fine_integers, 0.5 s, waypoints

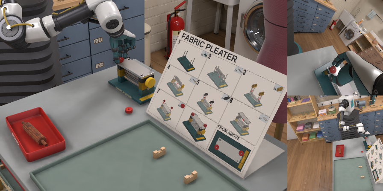R 428 -336 117, 1 -1 -100, 40 92 -1, 32, tips 14 23 124, 24 70 125, 6 70 126, -10 40 66, -21 39 60. Base. Camera 434 -1702 786, 5 85 -52, 100 -6 0
42805,-33581,11686,6370,30672,-120,3200,1441,2341,12405,2358,7034,12546,625,7047,12555,-1011,4020,6581,-2110,3930,5952,0,0,0

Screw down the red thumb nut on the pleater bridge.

43003,-33512,11310,-1543,31345,-15,1723,1499,2932,12505,2361,6085,12553,625,6116,12563,-1011,4020,6682,-2110,3830,5952,2,-3,0
